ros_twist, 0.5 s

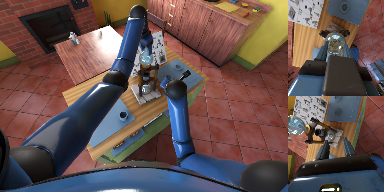R 527 -106 372, 66 -2 -75, -43 -83 -35, 45. L 737 21 434, 20 -17 -97, -67 -74 -1, 49. Base. Head 3 57. Camera 101 3 917, 54 3 -84, 5 -100 0

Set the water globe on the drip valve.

right_twist: {linear: {x: 0.000, y: 0.000, z: 0.000}, angular: {x: 0.00, y: 0.00, z: 0.00}}
right_gripper: {position: 0.045}
left_twist: {linear: {x: 0.000, y: -0.001, z: -0.018}, angular: {x: 0.00, y: 0.00, z: 0.00}}
left_gripper: {position: 0.044}
cmd_vel: {linear: {x: 0.000, y: 0.000}, angular: {z: 0.000}}
head: {pan: 0.00, tilt: 0.00}
